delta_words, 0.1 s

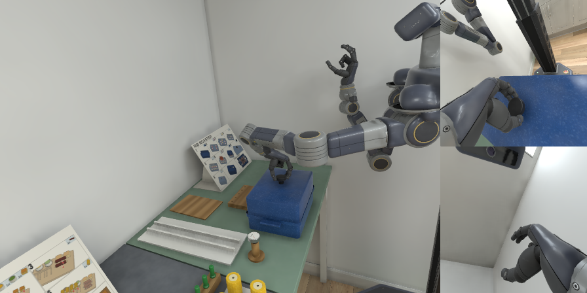R 492 63 1174, -64 -74 21, 73 -67 -11, 67, tips 15 6 124, 23 88 126, 6 88 125, -10 40 66, -22 39 60. L 190 511 994, 0 100 0, -97 0 -23, 37, tips 15 -20 124, 24 -72 125, 6 -72 125, -10 -43 56, -22 -42 51. Base. Camera 694, -4 33 94, 99 13 0

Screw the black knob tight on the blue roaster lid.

R right 1 close 1t500500500i500499500r500501500l500500500 L away 1 ccw 5 open 3t501502500i500497500m500498500r500500500l501501501 B500500500
